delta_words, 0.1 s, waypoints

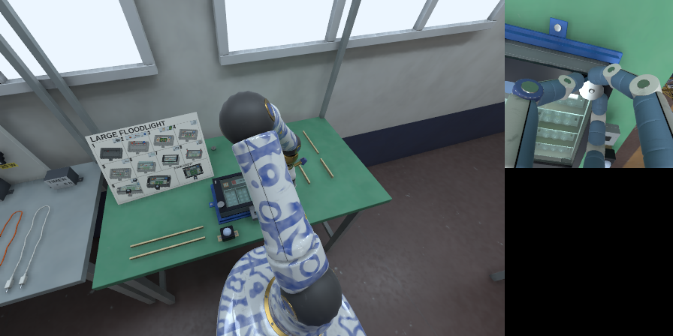R 117 723 496, 0 100 2, 1 2 -100, 18, tips 0 -14 145, 16 -1 144, -8 20 145. Base. Camera 1605, 0 77 64, 100 0 0

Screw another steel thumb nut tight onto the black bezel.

R left 2 up 2 near 1 cw 26 close 17t500519489i472504485m514464480 B499500500
